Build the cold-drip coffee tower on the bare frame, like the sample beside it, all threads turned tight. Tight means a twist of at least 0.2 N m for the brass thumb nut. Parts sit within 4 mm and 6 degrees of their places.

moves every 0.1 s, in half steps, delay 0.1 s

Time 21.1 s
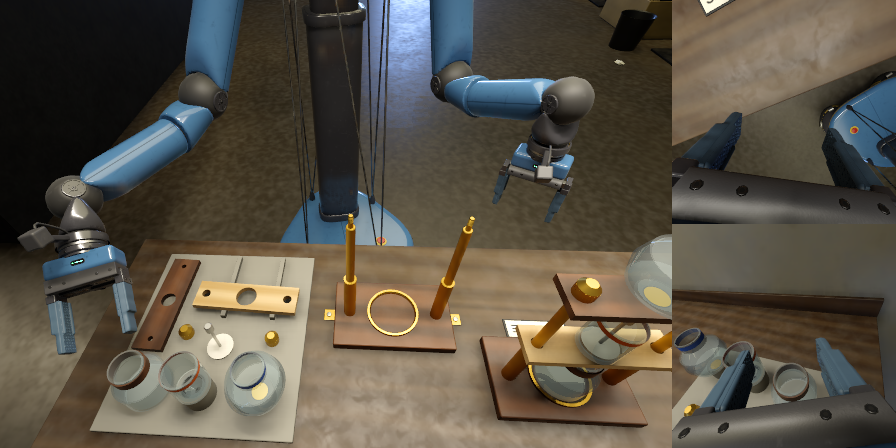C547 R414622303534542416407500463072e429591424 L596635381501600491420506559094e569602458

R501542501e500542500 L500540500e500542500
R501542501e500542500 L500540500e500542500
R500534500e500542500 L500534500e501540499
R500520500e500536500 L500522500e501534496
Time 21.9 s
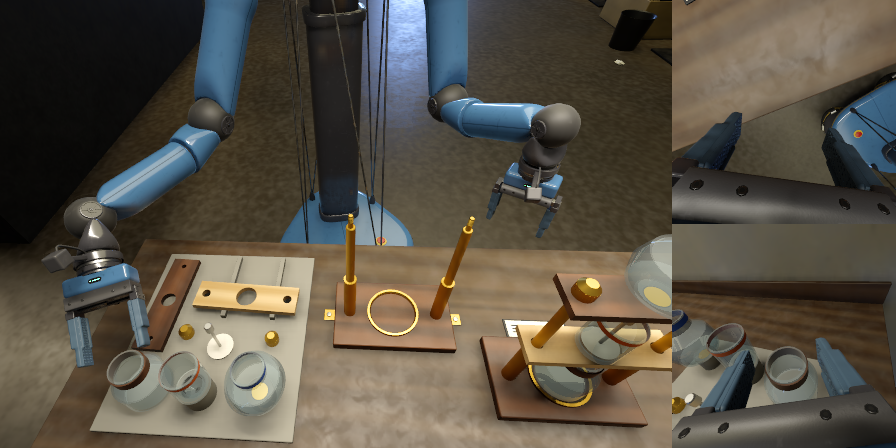C547 R414631303534542416407500463072e429603424 L596645381501600491420506559094e569613457

hold
R502512494
R508524488
R509530487
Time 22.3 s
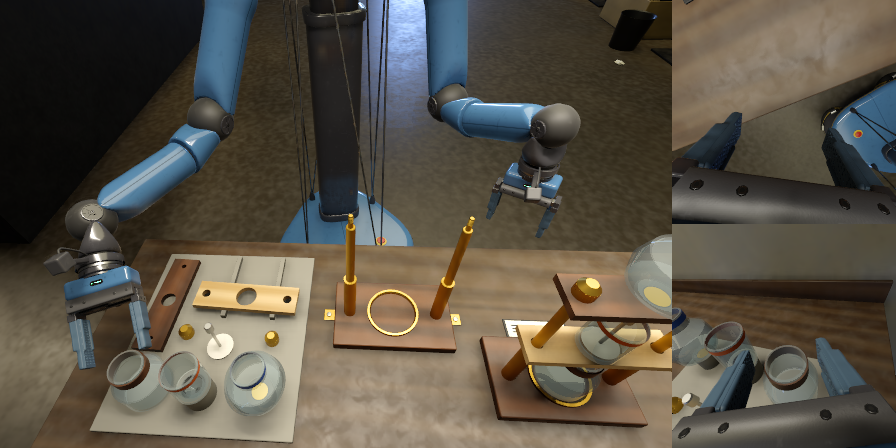C547 R414633302534542416407500463072e429603424 L596645381501600491420506559094e569613457

R508534488
R504530490
R504526493
R503514497
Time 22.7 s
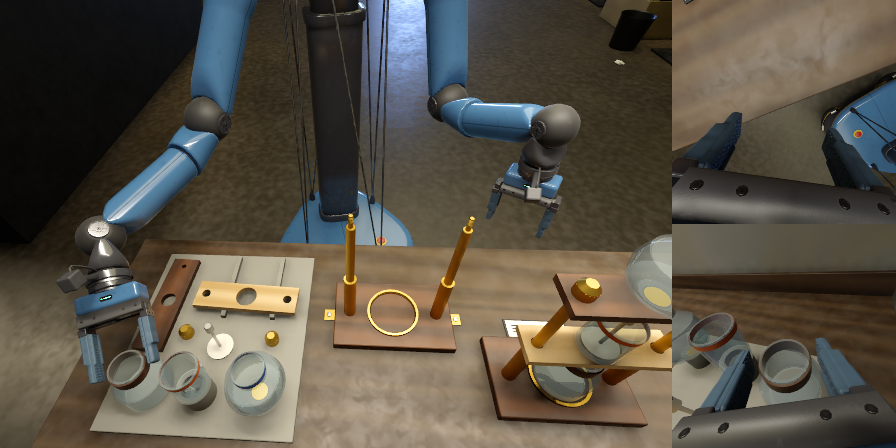C547 R416641299534542416407500463072e429600420 L596645381501600491420506559094e569613457

hold
hold
R500500500500500500460
R500500500500500500460
R500500500500500500460
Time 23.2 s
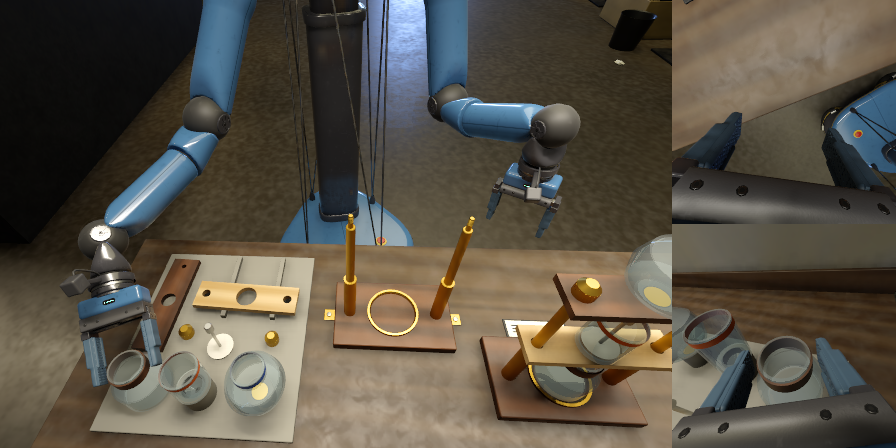C547 R416641299534542416407500463067e429600420 L596645381501600491420506559094e569613457

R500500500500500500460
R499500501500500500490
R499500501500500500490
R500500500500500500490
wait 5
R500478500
